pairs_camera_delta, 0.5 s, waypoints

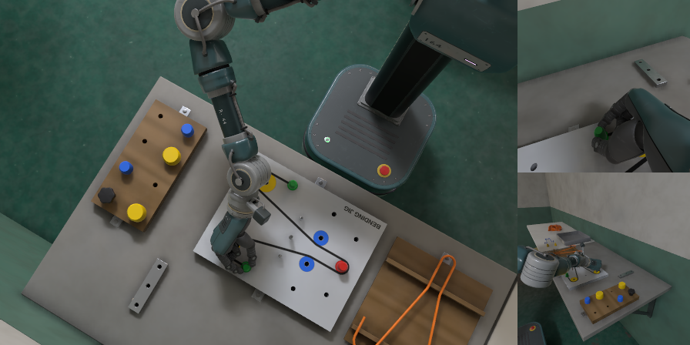R -32 205 1128, 38 73 57, -87 49 -4, 6, tips 15 31 124, 16 59 126, 7 45 63, -10 42 56, -22 41 51. Base. Camera 1184, 0 -18 -98

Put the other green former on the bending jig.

position x=+0 y=+0 z=+2 rotation rx=+0.1 ry=+0.0 rz=+0.1 grip=+5 thumb thumb_x=+1 thumb_y=-3 thumb_z=+0 index index_x=+0 index_y=+3 index_z=+0 middle middle_x=+0 middle_y=+0 middle_z=+0 ring ring_x=+1 ring_y=-1 ring_z=+0 little little_x=+1 little_y=-1 little_z=+0 | base forward=+0 left=+0 turn_left=+0.0
